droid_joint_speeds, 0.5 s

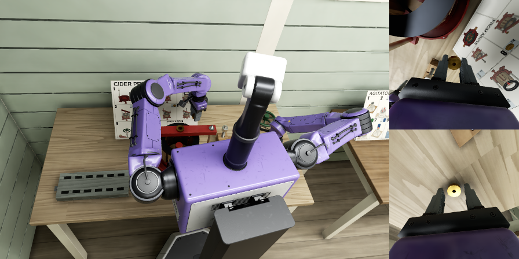R joints 120 77 15 114 61 54 -32, 350 -404 22, 0 0 -100, 83 -56 0, 48. L joints 109 -6 50 69 -33 -73 0, 524 -53 182, 0 0 -100, 98 19 0, 30. Torso joints 801. Base. Camera -317 287 1198, 58 -24 -78, -27 -96 9

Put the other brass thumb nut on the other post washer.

[-0.05, -0.03, 0.02, -0.02, 0.01, -0.04, 0.03, 0.49, 0.00, 0.00, 0.00, 0.00, 0.00, 0.00, 0.00, 0.78, 0.000, 0.000, 0.000, 0.000]
